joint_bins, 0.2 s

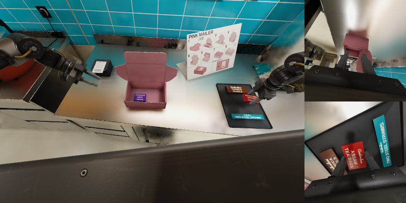R joints 94 74 -121 78 -63 7 22, 410 -653 68, 0 0 -100, -95 31 0, 54. L joints 82 48 -89 81 -63 36 31, 553 254 178, -10 -70 -70, 99 -14 0, 39. Torso joints 836. Base. Camera 116 -7 653, 50 -5 -86, -11 -99 0

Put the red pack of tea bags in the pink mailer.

131 126 136 157 118 116 152 103 128 128 128 128 128 128 128 90 128 128 128 128
